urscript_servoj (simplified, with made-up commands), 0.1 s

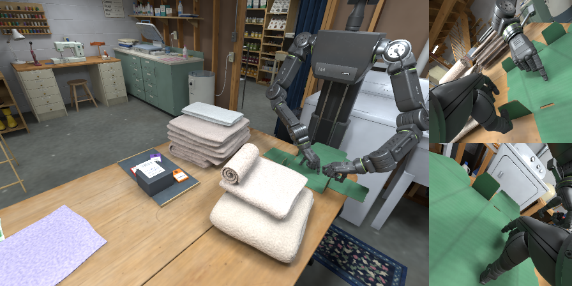R joints 31 10 -75 71 57 -40 -37, 375 95 11, 0 2 -100, 8 100 2, 60, tips 13 -11 103, 13 86 105, 5 37 62, -8 34 55, -18 33 50. L joints 15 35 -26 74 91 -60 -81, 468 208 72, 7 -22 -97, -30 93 -23, 21, tips 14 -17 90, 14 -63 91, 5 -37 63, -8 -34 55, -18 -33 50. Torso joints 844. Base. Camera 1342 330 654, -63 -59 -51, -70 71 3
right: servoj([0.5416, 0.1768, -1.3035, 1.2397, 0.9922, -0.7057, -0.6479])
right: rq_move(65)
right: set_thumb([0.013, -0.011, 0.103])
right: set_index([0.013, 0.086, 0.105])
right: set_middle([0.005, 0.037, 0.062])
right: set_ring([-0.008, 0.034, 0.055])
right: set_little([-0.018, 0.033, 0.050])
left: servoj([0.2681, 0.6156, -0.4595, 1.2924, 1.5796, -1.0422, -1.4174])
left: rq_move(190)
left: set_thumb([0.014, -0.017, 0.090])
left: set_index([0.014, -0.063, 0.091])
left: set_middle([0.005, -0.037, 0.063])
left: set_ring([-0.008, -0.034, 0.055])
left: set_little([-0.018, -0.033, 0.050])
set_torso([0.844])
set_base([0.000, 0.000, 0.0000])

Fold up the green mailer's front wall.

right: servoj([0.5404, 0.1591, -1.3119, 1.1932, 1.0006, -0.6992, -0.6718])
right: rq_move(113)
right: set_thumb([0.009, 0.001, 0.105])
right: set_index([0.015, 0.075, 0.107])
right: set_ring([-0.008, 0.034, 0.056])
left: servoj([0.2722, 0.6180, -0.4751, 1.3212, 1.5340, -1.0143, -1.3352])
left: rq_move(189)
left: set_thumb([0.014, -0.016, 0.090])
left: set_little([-0.018, -0.033, 0.049])
set_torso([0.843])
set_base([0.000, 0.000, 0.0001])
